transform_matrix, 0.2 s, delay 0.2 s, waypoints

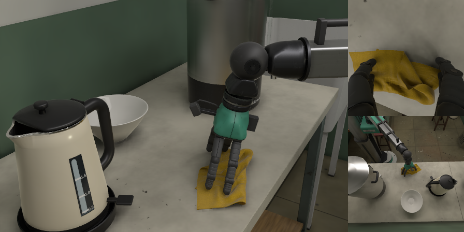R 492 -654 17, 10 -19 -98, -88 -47 0, 126, tips 18 -72 146, 18 72 147, -18 81 144, -18 -82 143. Camera 1111 -345 479, -74 -51 -44, -55 83 -3
matrix: 0.458 -0.883 0.100 0.492 -0.862 -0.468 -0.192 -0.654 0.217 0.002 -0.976 0.017; gripper: 0.126; thumb: 0.018 -0.072 0.146; index: 0.018 0.072 0.147; middle: -0.018 0.081 0.144; ring: -0.018 -0.082 0.143

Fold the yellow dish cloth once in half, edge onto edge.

matrix: 0.458 -0.884 0.098 0.486 -0.865 -0.468 -0.179 -0.656 0.204 -0.003 -0.979 0.016; thumb: 0.018 -0.071 0.147; middle: -0.018 0.069 0.147; ring: -0.018 -0.069 0.147
